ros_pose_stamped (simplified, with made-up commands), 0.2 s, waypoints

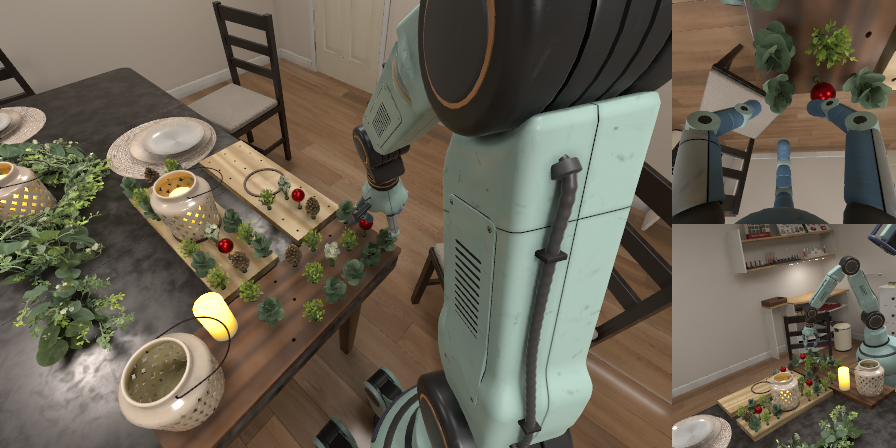R 302 -241 137, 0 -23 -97, 87 -47 11, 60, tips 0 -38 147, 33 19 146, -33 19 146. Base. Head -42 50. Camera 34 158 676, 48 -43 -76, -67 -74 0
pose: {position: {x: 0.3023, y: -0.2410, z: 0.1369}, orientation: {x: 0.856, y: 0.504, z: -0.059, w: 0.100}}
gripper: {position: 0.0598}
thumb: {thumb_x: 0.0000, thumb_y: -0.0378, thumb_z: 0.1465}
index: {index_x: 0.0328, index_y: 0.0191, index_z: 0.1463}
middle: {middle_x: -0.0330, middle_y: 0.0186, middle_z: 0.1462}
base: {forward: 0.0000, left: 0.0000, turn_left: 0.000}
head: {pan: -0.734, tilt: 0.870}

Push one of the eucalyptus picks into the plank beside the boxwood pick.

pose: {position: {x: 0.2939, y: -0.2432, z: 0.1300}, orientation: {x: 0.858, y: 0.497, z: -0.067, w: 0.110}}
thumb: {thumb_x: 0.0000, thumb_y: -0.0379, thumb_z: 0.1465}
index: {index_x: 0.0330, index_y: 0.0191, index_z: 0.1462}
middle: {middle_x: -0.0332, middle_y: 0.0186, middle_z: 0.1461}
base: {forward: -0.0001, left: 0.0002, turn_left: 0.000}
